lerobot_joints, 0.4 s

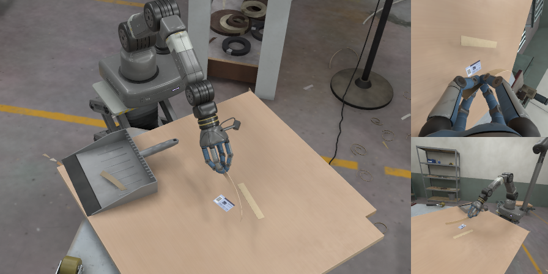R joints 4 39 84 0 16 40, 617 -45 102, 67 -5 -74, 51 -69 51, 0, tips 0 -6 123, 7 0 123, 0 6 123, -7 0 122. Torso joints 114. Camera 1468 -730 1300, -58 42 -70, 55 84 5
{"j1.pos": 4.4, "j2.pos": 38.5, "j3.pos": 83.6, "j4.pos": 0.5, "j5.pos": 15.8, "j6.pos": 40.1, "grip.pos": 0, "thumb_x.pos": 0.0, "thumb_y.pos": -6.4, "thumb_z.pos": 122.7, "index_x.pos": 7.0, "index_y.pos": 0.0, "index_z.pos": 122.9, "middle_x.pos": 0.0, "middle_y.pos": 6.5, "middle_z.pos": 123.1, "ring_x.pos": -7.2, "ring_y.pos": 0.0, "ring_z.pos": 122.2, "t1.pos": 114.2}

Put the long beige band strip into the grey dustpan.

{"j1.pos": 11.9, "j2.pos": 33.7, "j3.pos": 89.7, "j4.pos": 27.9, "j5.pos": 20.3, "j6.pos": 2.3, "grip.pos": 0, "thumb_x.pos": 0.0, "thumb_y.pos": 4.7, "thumb_z.pos": 115.7, "index_x.pos": -9.6, "index_y.pos": 0.0, "index_z.pos": 112.4, "middle_x.pos": 0.0, "middle_y.pos": -10.9, "middle_z.pos": 112.0, "ring_x.pos": 7.3, "ring_y.pos": 0.0, "ring_z.pos": 112.6, "t1.pos": 114.3}
